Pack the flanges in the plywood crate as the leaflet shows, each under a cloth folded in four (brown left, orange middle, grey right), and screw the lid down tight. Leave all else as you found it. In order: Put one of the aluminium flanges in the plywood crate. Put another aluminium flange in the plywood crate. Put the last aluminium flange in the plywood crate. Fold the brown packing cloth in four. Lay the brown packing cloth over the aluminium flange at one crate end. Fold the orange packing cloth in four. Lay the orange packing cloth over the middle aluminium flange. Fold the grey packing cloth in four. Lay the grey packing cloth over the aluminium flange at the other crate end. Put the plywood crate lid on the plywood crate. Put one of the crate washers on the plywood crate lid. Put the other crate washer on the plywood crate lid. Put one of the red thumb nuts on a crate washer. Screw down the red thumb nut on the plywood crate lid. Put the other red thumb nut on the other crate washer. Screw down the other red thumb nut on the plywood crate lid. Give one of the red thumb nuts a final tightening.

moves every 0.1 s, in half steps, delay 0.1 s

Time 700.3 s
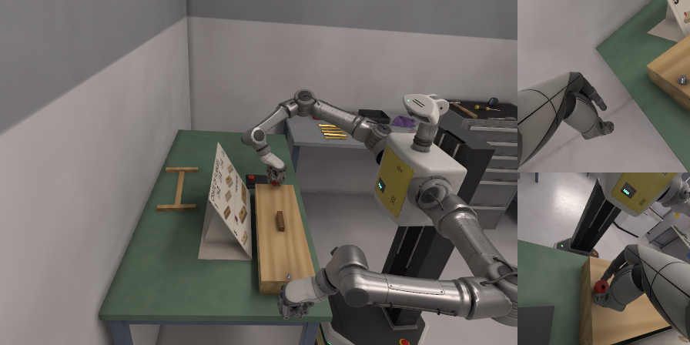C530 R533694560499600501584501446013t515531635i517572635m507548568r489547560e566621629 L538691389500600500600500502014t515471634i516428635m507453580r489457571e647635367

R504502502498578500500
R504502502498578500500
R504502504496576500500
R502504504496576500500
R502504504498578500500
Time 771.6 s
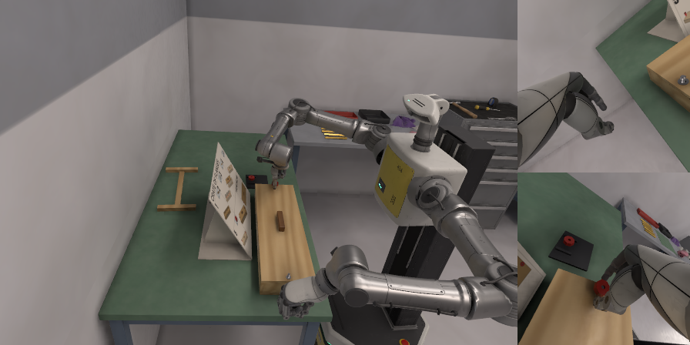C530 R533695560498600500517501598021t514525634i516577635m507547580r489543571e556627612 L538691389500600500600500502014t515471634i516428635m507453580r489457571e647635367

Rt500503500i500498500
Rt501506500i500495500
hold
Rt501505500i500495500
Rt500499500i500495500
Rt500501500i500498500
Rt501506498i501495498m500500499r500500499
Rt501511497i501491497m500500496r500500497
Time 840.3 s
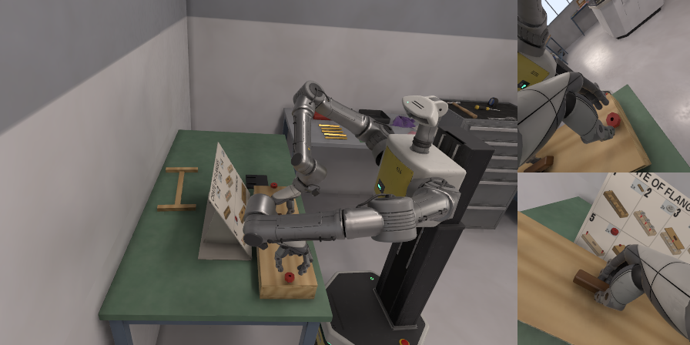C530 R535695492501599487400500494016t516534634i524566635m506566635r489566632e560597573 L539686424500600500400500495043t514479634i525419636m507420635r489456571e590614401

Rt504537483
Rt504537483
Rt504537483r500493497
Rt504537483
Rt504537483
Rt504537483
Rt504537483
R504500502t504537483
R504504502t504537483
R502508500t503537483
R502510500t503537483
Rt503537483m500488495
Rt503537483r500494498
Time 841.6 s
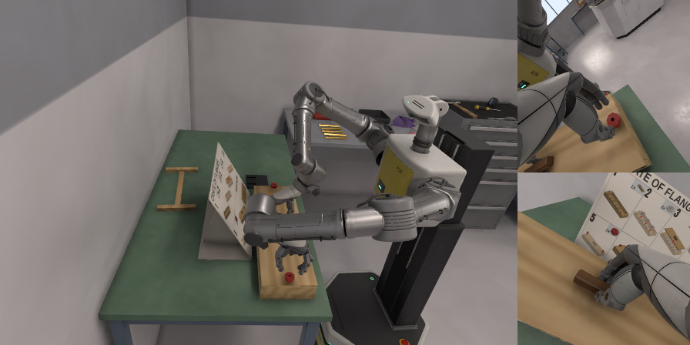C530 R535696492500599486400500494016t516534634i524566635m506566635r489566631e560598573 L539686424500600500400500495043t514479634i525419636m507420635r489456571e590615401

R504508502t503537483
Rt503537483
Rt503537483
Rt503537483
Rt503537483
Rt503537483
Rt503537483
Rt502537483
Rt502537483
Rt502537483 L502500502
Rt502537483r500493497 L502502502
Rt502537483 L502506502
Rt502537483 L502508502
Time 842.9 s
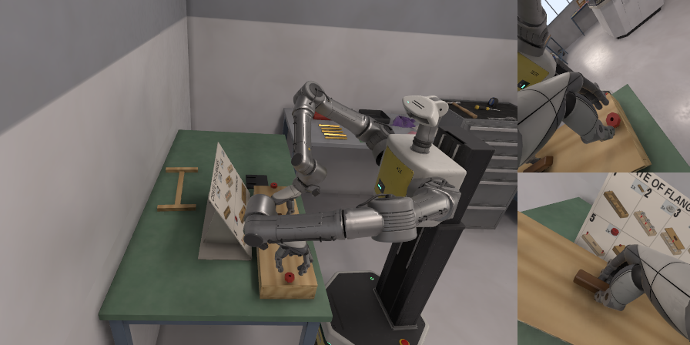C530 R535696492500599486400499494016t516534634i524566635m506566635r489566631e560597573 L539687424500600500400500495043t514479634i525419636m507420635r489456571e589615401

Rt502537483r500494498 L502510502
Rt502537483 L502510502
Rt502537483 L502508502
Rt502537483 L502508502
Rt501537483 L502510502
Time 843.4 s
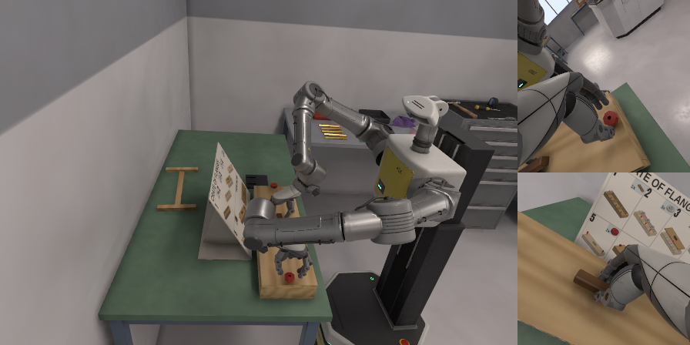C530 R535696492500599486400499494015t516534634i524566635m506566635r488566631e560597573 L539690424500600500400500494043t514479634i525419636m507420635r489456571e589616401

Rt501536483 L502510502500502500500
Rt501536483 L502510502
Rt501536483 L500510502
Rt501537483 L500510502
Rt501536483 L502506502
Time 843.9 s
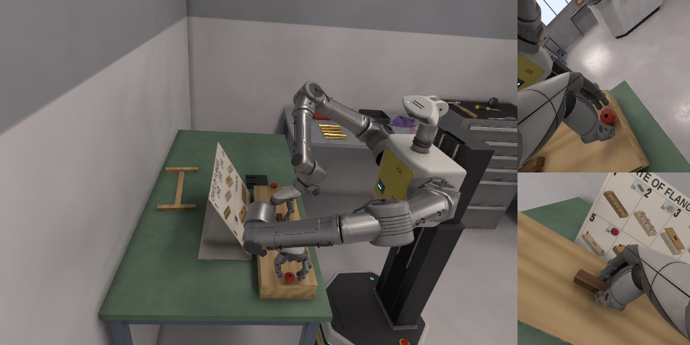C530 R535696492500599486400499494016t516534634i524566635m506566635r488566631e560597573 L539693424500600500400500495043t514479634i525419636m507420635r489456571e588618401

Rt501536483 L502504502
Rt501536483 L502502502
Rt501536484
Rt501536484i498479491r500493497
Rt501536484
Rt500536483
Rt500537484r500494498
R504508500t500536484 Lt500498500i500502500m500501500
Rt500536484 Lt501495500i500506500m500504500
Rt500537484m500489496 Lt501495500
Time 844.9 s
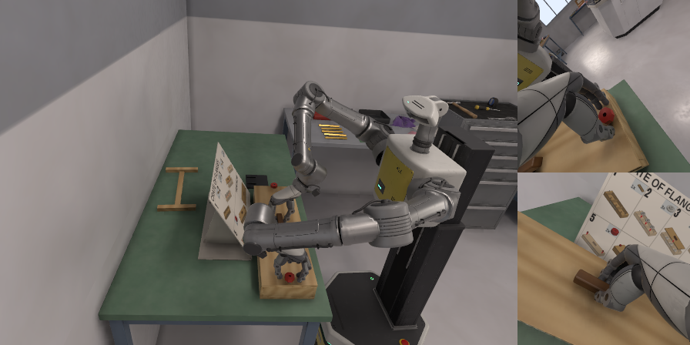C530 R535696492500599486400499494016t516534634i524565635m506566635r488566631e560598573 L539694424500600500400500495042t514478634i525420636m507420635r489456571e588619401

Rt500537484 Lt501495500i500506500m500504500
Rt500536484 Lt501496500i500506500m500504500
Rt500536484 Lt501496500i500506499m500504500
Rt500536484 Lt501496500i500506499m500504500
Rt500536484 Lt500501500i500501499m500504500
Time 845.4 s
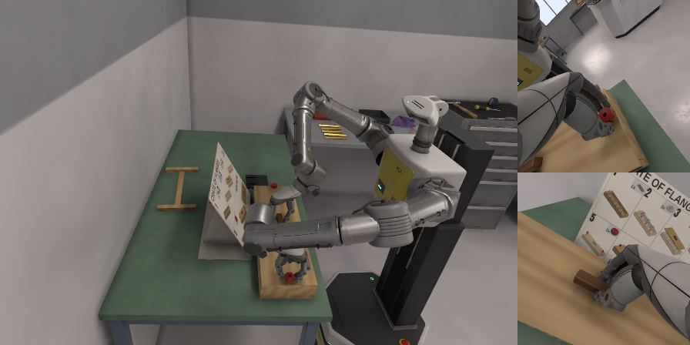C530 R535696492500599486400499494016t516534634i524565635m506566635r488566631e560598573 L539694424500600500400500495028t515471634i526429636m507427635r489456571e588619401

Rt500536484 Li500501500m500504500
Rt499536484 Lt500499500m500499500
Rt499536484 Lt501493499i499504499m500502499r500500499
Rt499536484 Lt501488497i499506498m500504498r500500497
Rt499536484 Lt501492498i499505499m500504499
Rt499536484 Lt500491498i499505499m500504499r500500497
Rt499536484 Lt500491498i499506499r500500497
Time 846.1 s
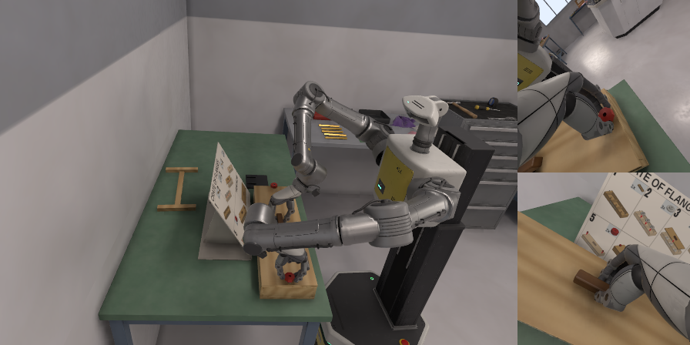C530 R535696492500599486400499494016t516534634i524565635m506566635r488566631e560598573 L539694424500600500400500495025t515470634i526429635m507429635r489456569e588619401

Rt499536484 Lt500490498r500500497
Rt499536484 Lt500490497r500500497
Rt499536484 Lt500490497m500504498r500499497
Rt499536484 Lt500490497i499506498r500499497
Rt499536484r501493497 Lt500489497r500499497
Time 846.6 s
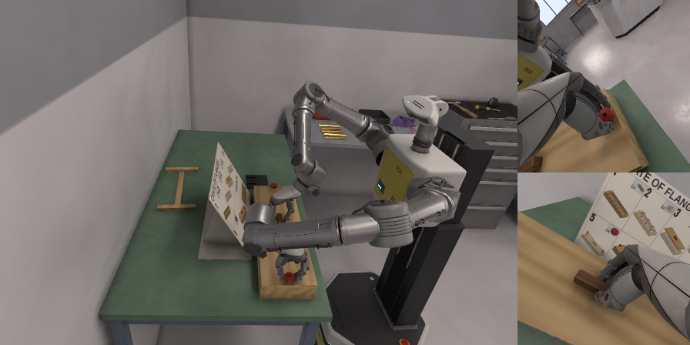C530 R535696492500599486400499494016t516534634i524565635m506566635r488566631e560598573 L539694424500600500400500495025t515470634i526429636m507429635r489455564e588619401

Rt499536484 Lt500489498i499507498
Rt498536484 Lt500489498m500505499r500499498
Rt498536484r500494498 Lt500489497
Rt498536484 Lt500488497r500499499
Rt498536484 Lt500488497
Rt498536484 L502500502500504500500t500488497
Rt498536484 L502500502500538500500t500487497m500505498
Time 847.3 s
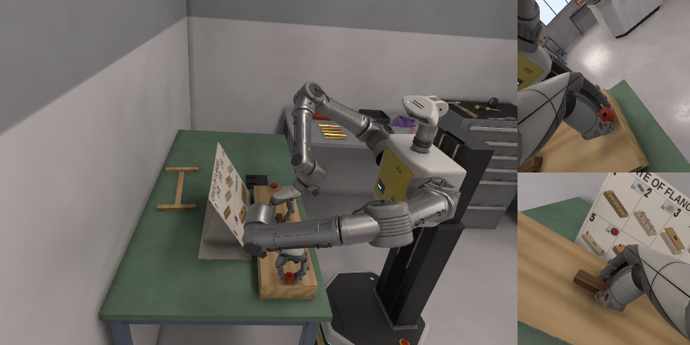C530 R535696492500599486400499494016t516534634i524565635m506566635r489566631e560598573 L539694424500600500400500496024t515470634i526430635m507429635r489454560e588619401

Rt498536484 L502500502500580500500t500487497e486474527
Rt498536484 L502498502498602500500t500487497i499507498
Rt498536484 L502498502498606500500t500487496
Rt498536484 L502498502500606500500t500487496
Rt498536484 L502498502500604500500t500487496
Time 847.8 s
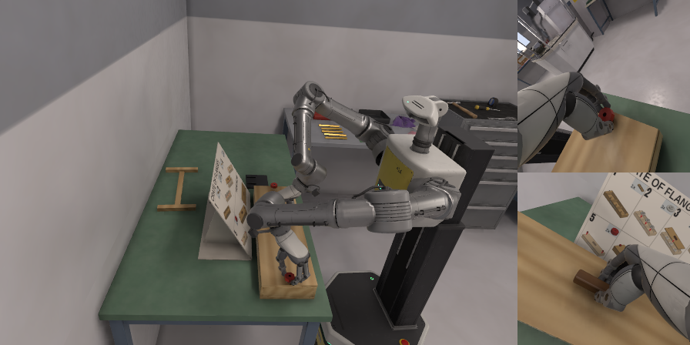C530 R535696492500599486400500494016t516534634i524565635m506566635r489566631e560598573 L539694424500600501433500574024t515470634i526430635m507429635r489454560e589610404

Rt498536484 L502498502498606500500t500487497
Rt498536484 L502498502498606500500t500487497e535468480
Rt498536484i498480492 L502498502500606500500t500487497
Rt498536484 L502498502500604500500t500487497
Rt498536484 L502498500500606502500t500487497m500506498
